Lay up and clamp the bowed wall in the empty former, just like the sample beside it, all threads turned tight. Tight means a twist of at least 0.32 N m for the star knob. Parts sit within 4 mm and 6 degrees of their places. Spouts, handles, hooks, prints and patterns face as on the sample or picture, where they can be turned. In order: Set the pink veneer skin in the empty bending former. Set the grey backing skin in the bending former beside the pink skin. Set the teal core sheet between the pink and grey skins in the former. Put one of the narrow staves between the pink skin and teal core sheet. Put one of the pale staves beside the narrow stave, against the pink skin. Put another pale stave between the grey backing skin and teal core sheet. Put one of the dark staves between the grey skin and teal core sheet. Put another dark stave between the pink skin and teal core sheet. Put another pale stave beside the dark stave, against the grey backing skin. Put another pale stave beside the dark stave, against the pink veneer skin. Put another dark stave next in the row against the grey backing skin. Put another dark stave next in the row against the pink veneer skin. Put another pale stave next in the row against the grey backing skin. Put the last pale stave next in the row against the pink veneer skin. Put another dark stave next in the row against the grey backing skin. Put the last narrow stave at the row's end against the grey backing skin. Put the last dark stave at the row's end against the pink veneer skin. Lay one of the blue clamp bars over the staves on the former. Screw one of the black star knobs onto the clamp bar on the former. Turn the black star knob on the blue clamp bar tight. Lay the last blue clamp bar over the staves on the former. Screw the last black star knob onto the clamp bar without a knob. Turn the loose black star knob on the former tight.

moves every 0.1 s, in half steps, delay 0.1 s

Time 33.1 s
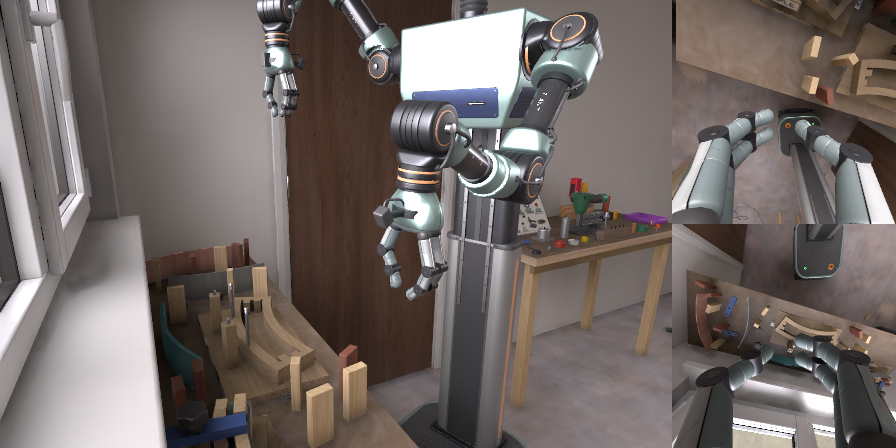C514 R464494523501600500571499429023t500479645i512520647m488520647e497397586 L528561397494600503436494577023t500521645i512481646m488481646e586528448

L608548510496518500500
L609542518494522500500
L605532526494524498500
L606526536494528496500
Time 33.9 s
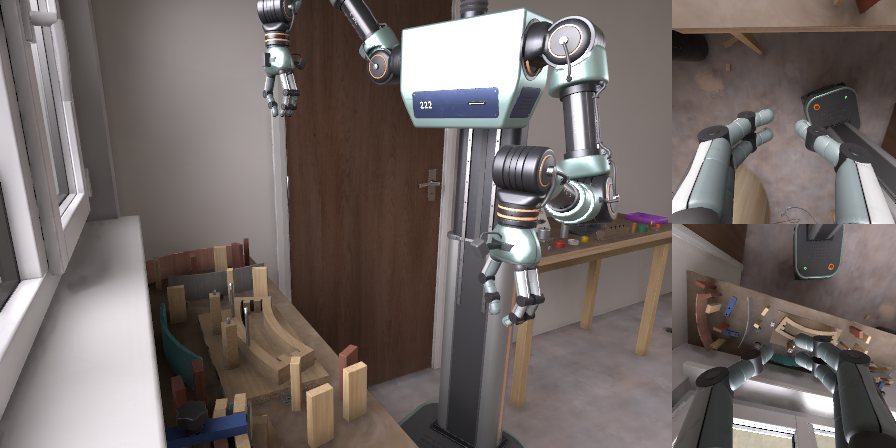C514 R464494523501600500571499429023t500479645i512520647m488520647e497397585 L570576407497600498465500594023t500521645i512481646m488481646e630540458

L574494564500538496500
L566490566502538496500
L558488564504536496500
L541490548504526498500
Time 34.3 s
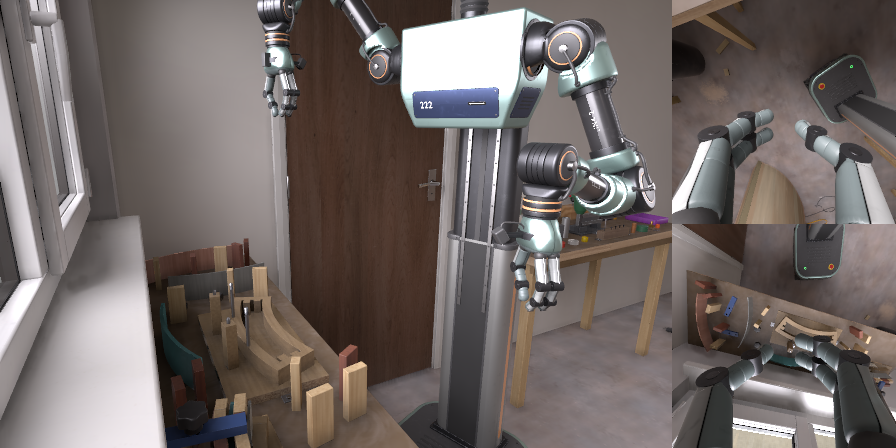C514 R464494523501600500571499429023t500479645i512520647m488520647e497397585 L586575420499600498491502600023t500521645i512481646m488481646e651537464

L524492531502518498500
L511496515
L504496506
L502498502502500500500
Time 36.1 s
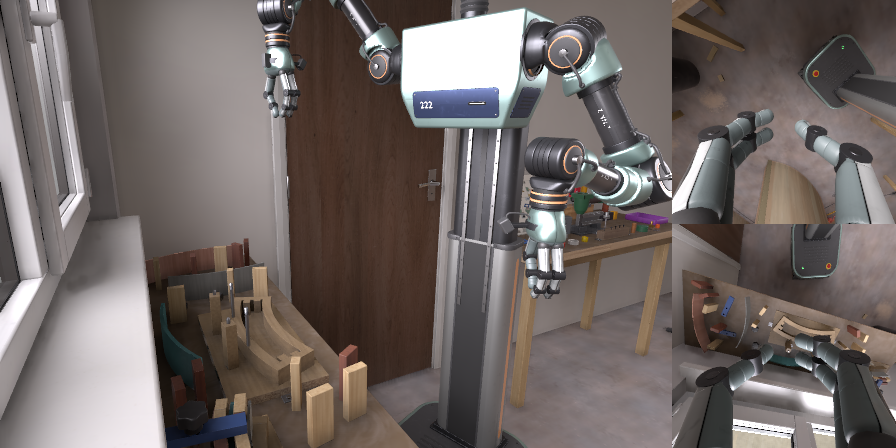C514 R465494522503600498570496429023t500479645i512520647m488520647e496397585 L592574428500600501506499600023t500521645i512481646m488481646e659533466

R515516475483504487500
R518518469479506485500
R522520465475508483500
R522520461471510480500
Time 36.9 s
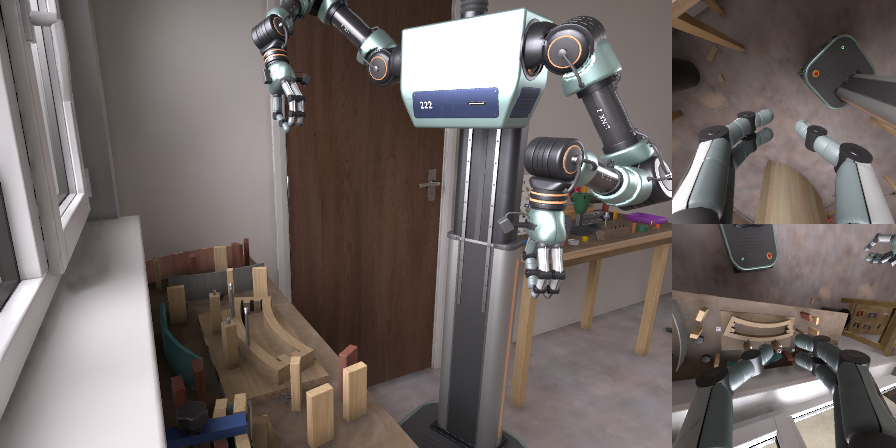C514 R472502506524590462555456429023t500479645i512520647m488520647e485409591 L591574428500600501506499600023t500521645i512481646m488481646e659533466

R511510449462528472500
R505508450462532470500
R497506456464536470500
R488506461466540468500
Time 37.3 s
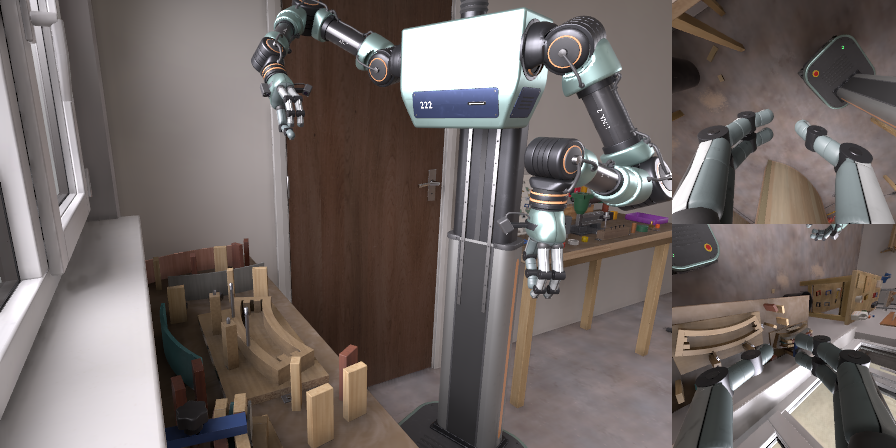C514 R474504494530570435528429436023t500479645i512520647m488520647e477422598 L591574428500600501506499600023t500521645i512481646m488481646e659533466

R480510467468544466500
R471516474470548464500
R465524484476552465500
R458534494480556463500
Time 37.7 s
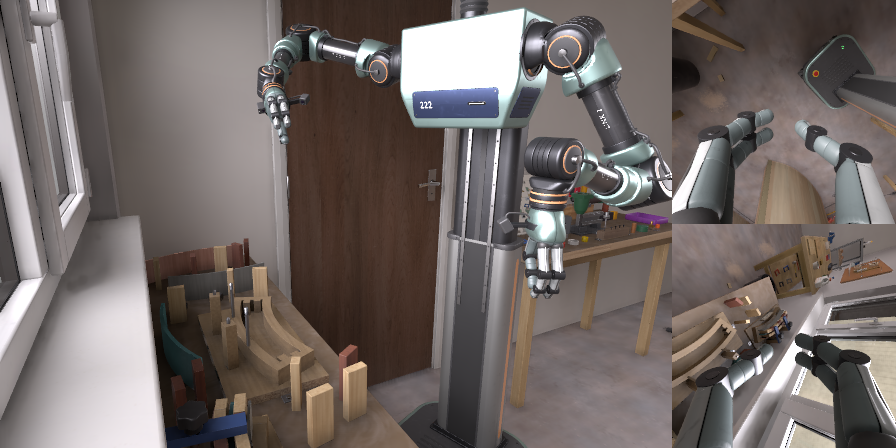C514 R469506487520547414489414450023t500479645i512520647m488520647e473440606 L591574428500600501506499600023t500521645i512481646m488481646e659533466

R456544505484558461500 L502498500
R457558518490558459500
R456572529497560456500
R453586543501564452500e534594532
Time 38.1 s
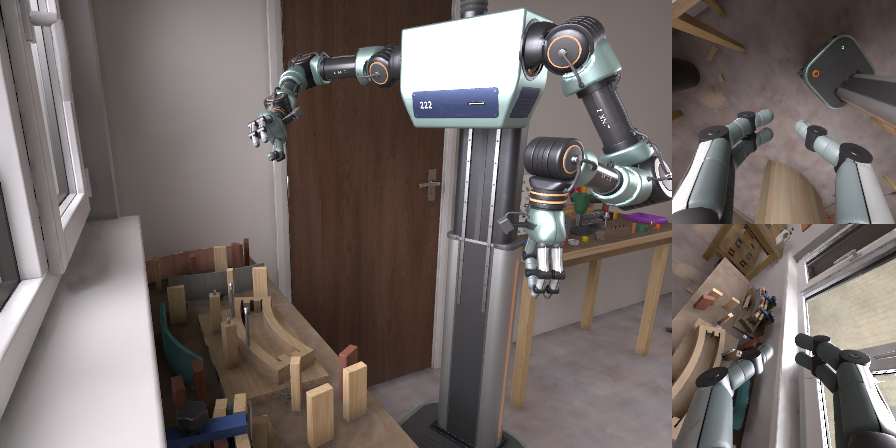C514 R458517489495537407449419471023t500479645i512520647m488520647e475461614 L591574428500600501506499600023t500521645i512481646m488481646e659533466

R455600555507570446500e544596533
R466612570511572443500e548594529
R483620577515568441500e555584525
R495622586521564445500e555578519
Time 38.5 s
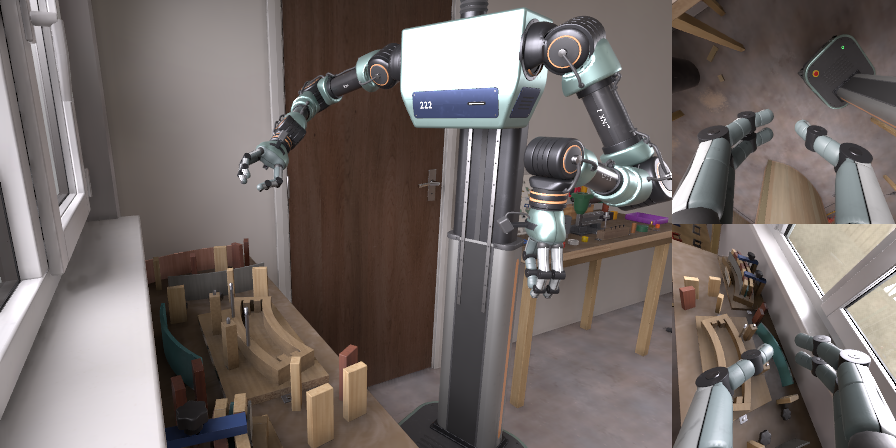C514 R449538501468549419415447502023t500479645i512520647m488520647e483480620 L591574428500600501506499600023t500521645i512481646m488481646e659533466

R497614588531554458500e547564511
R489592586538540470500
R483572579541528480500
R488558573541520482500
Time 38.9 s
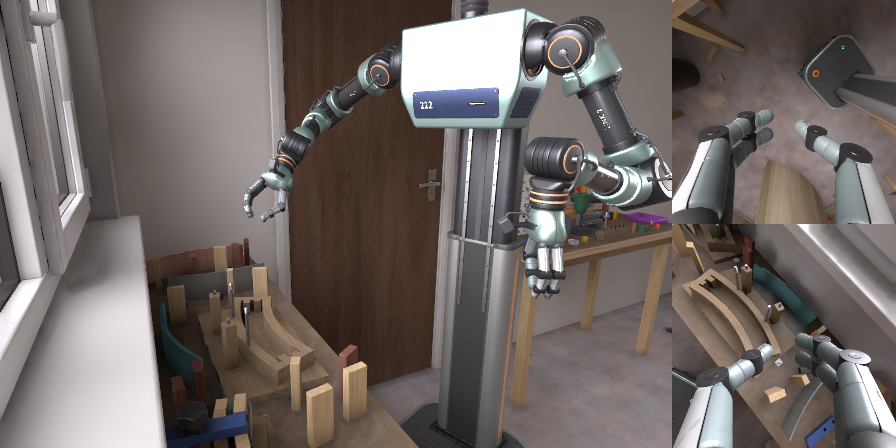C514 R447561519461574445408469525023t500479645i512520647m488520647e493494623 L591574428500600501506499600023t500521645i512481646m488481646e659533466

R498548568539516482500
R510542567537512478500
R518536561533510478500
R527532556531506476500
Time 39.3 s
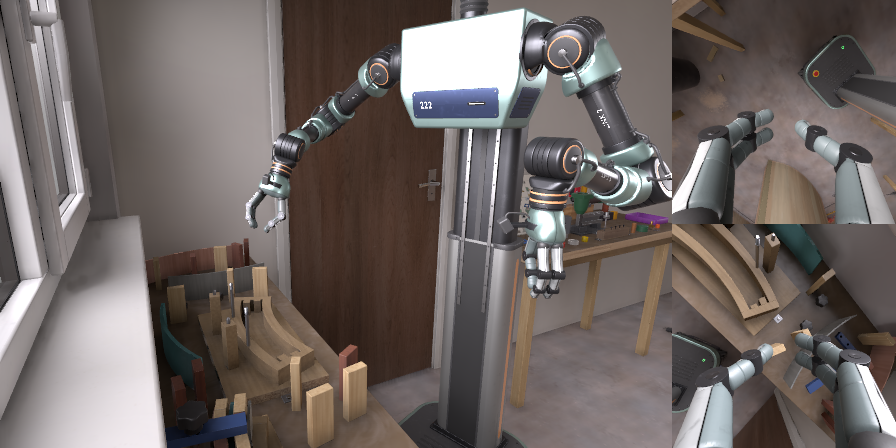C514 R447572533468590471407475527023t500479645i512520647m488520647e495499622 L591574428500600501506499600023t500521645i512481646m488481646e659533466

R531526548527504476500
R534522542525502475500
R532514536521500477500
R532510532519500479500
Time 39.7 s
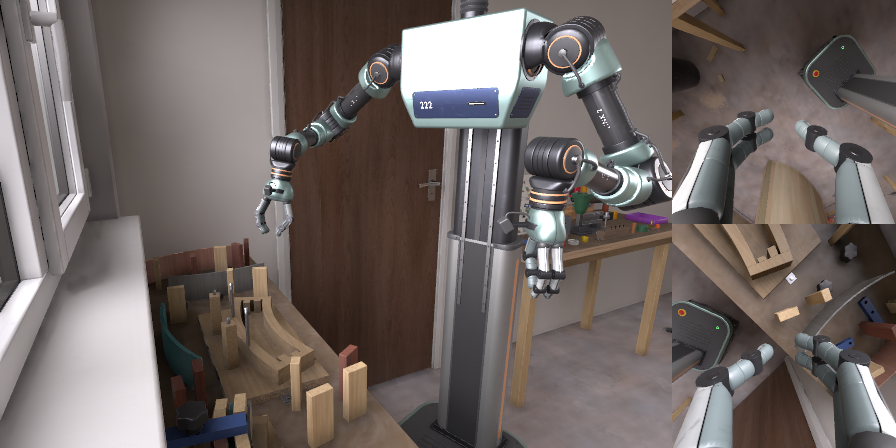C514 R454578543483598490404486525023t500479645i512520647m488520647e497504620 L591574428500600501506499600023t500521645i512481646m488481646e659533466

R526504528517498481500
R523500521513498483500
R517496515511498487500
R513496513509498490500
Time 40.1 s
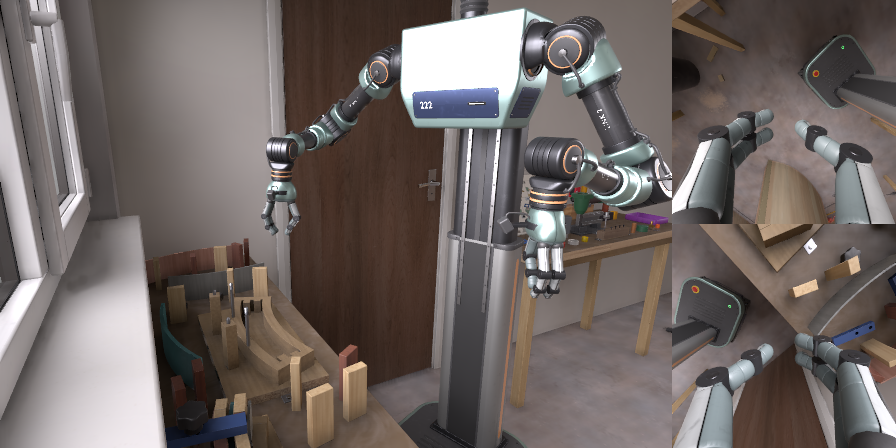C514 R459579549497600500403497523023t500479645i512520647m488520647e497507618 L591574428500600501506499600023t500521645i512481646m488481646e659533466

R510496509506498494500
R506496506504498496500
R504496502502500498500
hold
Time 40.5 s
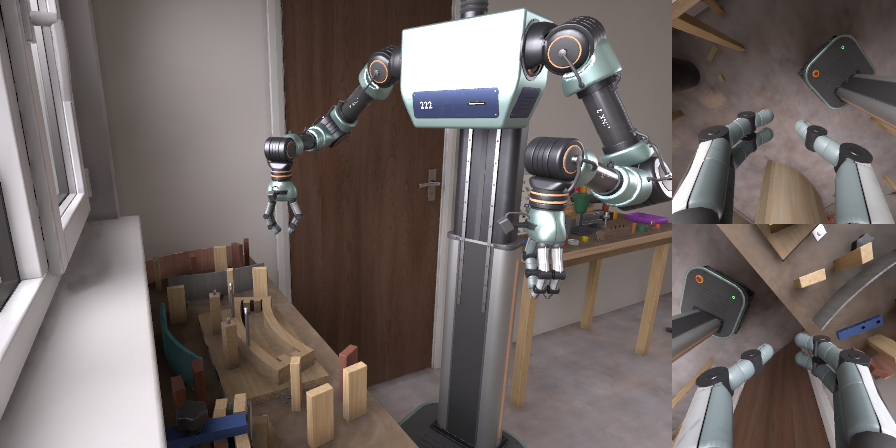C514 R460578550501600504402500522023t500479645i512520647m488520647e497508617 L591574428500600501506499600023t500521645i512481646m488481646e659533466

hold
R502498502500500500500
hold
B500498501
B498490508
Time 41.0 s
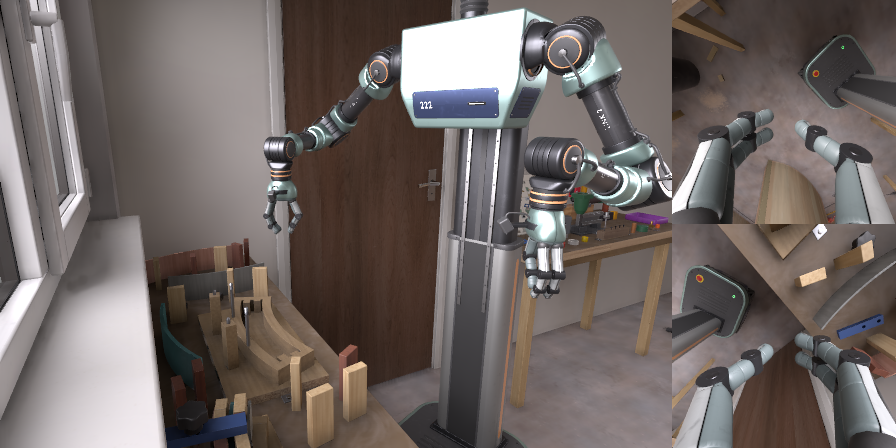C514 R460578550501600505402500522023t500479645i512520647m488520647e497508617 L591574428500600501506499600023t500521645i512481646m488481646e659533466

B496477520
R500500504 B493462532
B491450541
B490441548
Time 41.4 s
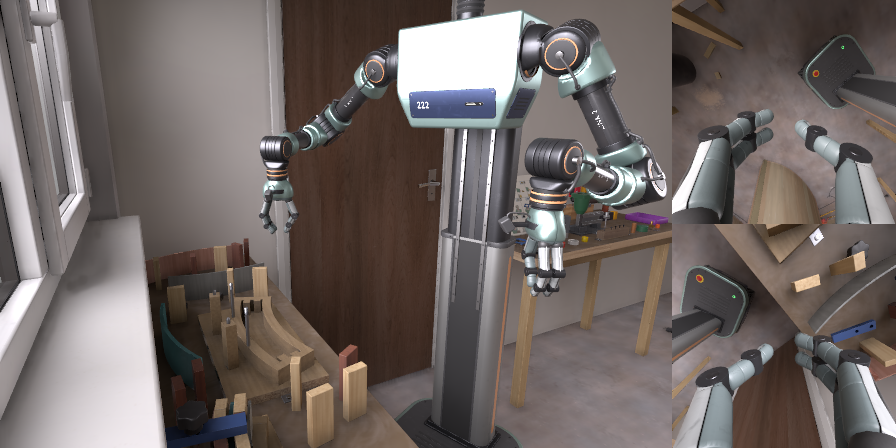C514 R456578549500600505401499517023t500479645i512520647m488520647e489508619 L593575433499600501501499600023t500521645i512481646m488481646e657533476

B490437552
B490437552
B491442548
B493451541
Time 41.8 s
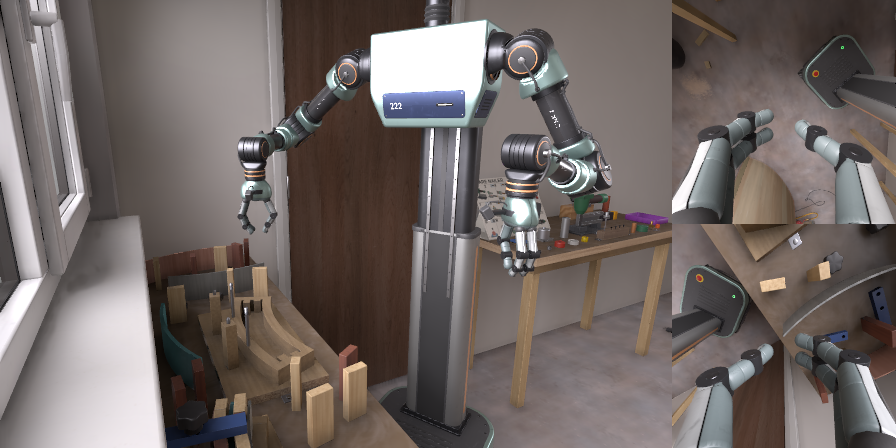C514 R439578552500600505400500503023t500479645i512520647m488520647e463509623 L590574457500600500487500599023t500521645i512481646m488481646e650533506

B494464531
B496478519
hold
hold
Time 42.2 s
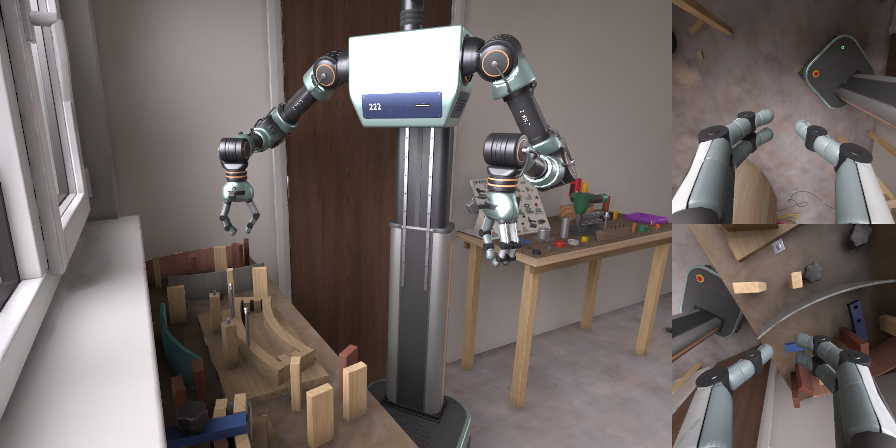C514 R427579550500600505400500494023t500479645i512520647m488520647e445509624 L587574470500600500478500597023t500521645i512481646m488481646e643533524

hold
hold
hold
hold
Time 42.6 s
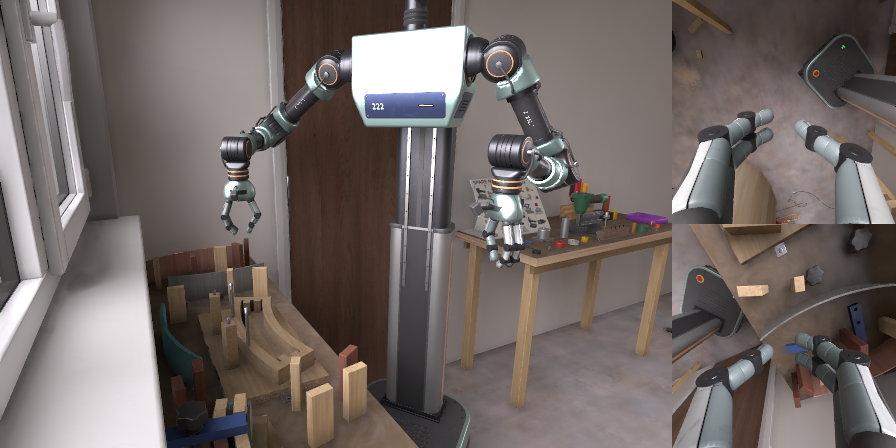C514 R429578549499600505400500494023t500479645i512520647m488520647e445509623 L589574468500600501478499597023t500521645i512481646m488481646e643533524

hold
hold
hold
R494502508500506500500t500502500i500498500m500498500
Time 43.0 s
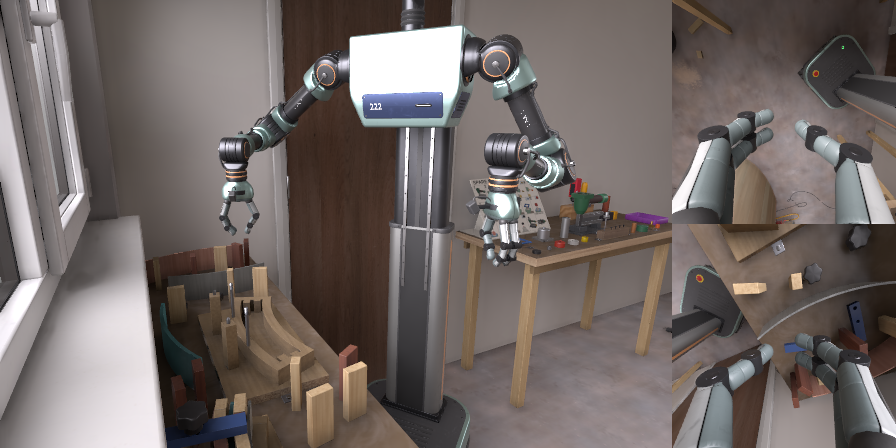C514 R428579550500600505400500494023t500479645i512520647m488520647e445509624 L588574469500600500478500597023t500521645i512481646m488481646e642533524

R475508519500514500500t500505499i500496499m500496499
R448518539498526500500t500502500i500498500m500498500
R425528554498536500500t500508497i500494498m500494498
R406534567498546500500t500499501i500500501m500500501
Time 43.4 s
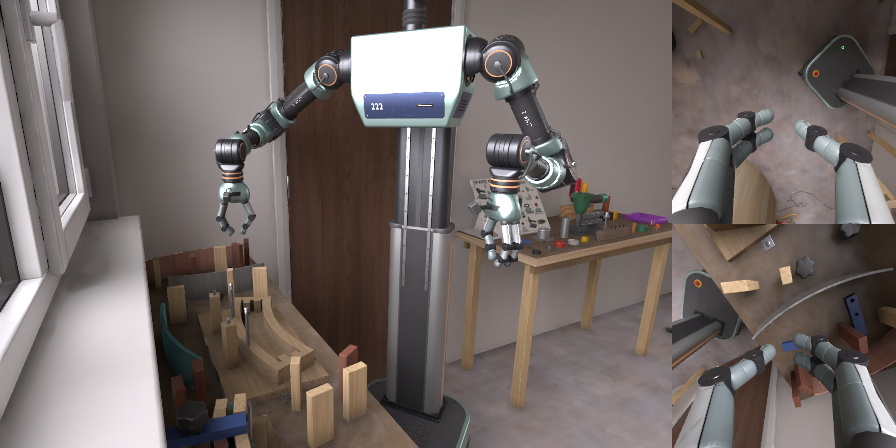C514 R423580553500600505400500503018t500482645i512517646m488517646e441502625 L588574469500600501478499597023t500521645i512481646m488481646e642533524

R396538572496552502500
R394538574496554502500i500502501m500502501
R391540576498556502500i500501500m500501500
R394538572498554502500
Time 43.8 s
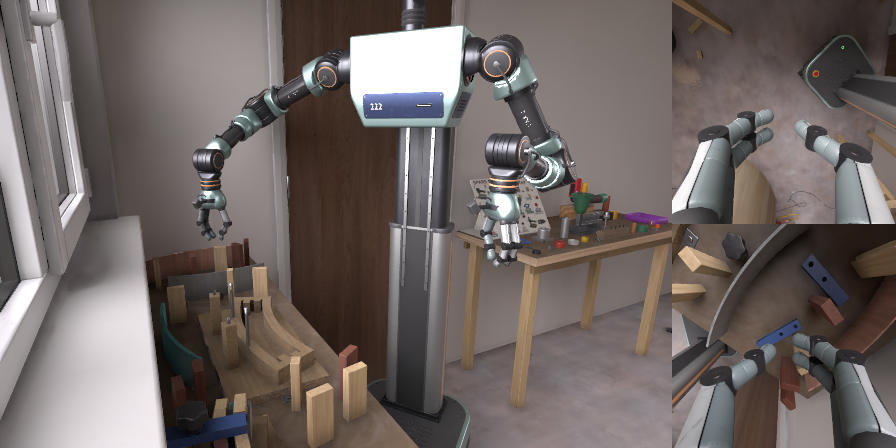C514 R402589567501600502407500538018t500482646i512517647m488517647e436492626 L588574469500600501478499597023t500521645i512481646m488481646e642533524

R394538574498554504500
R402536568498550504500
R414532561500544504500
R439524545500532502500
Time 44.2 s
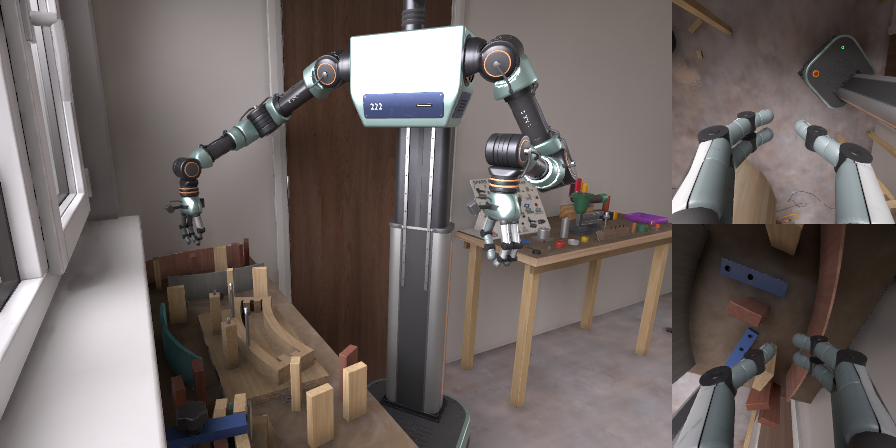C514 R380596582501600500428501569019t500482646i512517647m488517647e438502621 L588574469500600501478499597023t500521645i512481646m488481646e642533524

R464514526502518502500
R485506513502508502500
hold
hold
